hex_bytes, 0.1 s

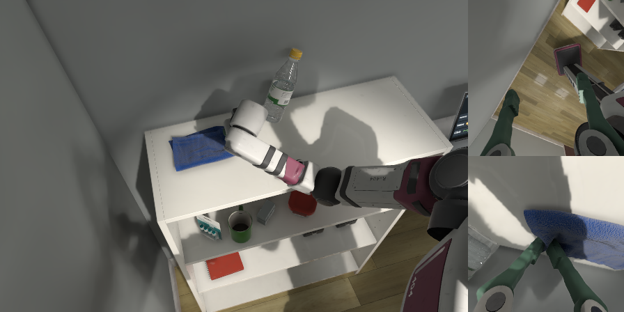R -23 730 626, -16 84 52, -96 0 -29, 4. L -26 487 -79, 0 100 0, 43 0 90, 100. Camera 1802, -3 80 60, 100 4 0

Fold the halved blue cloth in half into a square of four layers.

7E68147C781A7FF7F2FFF800800800800800800000
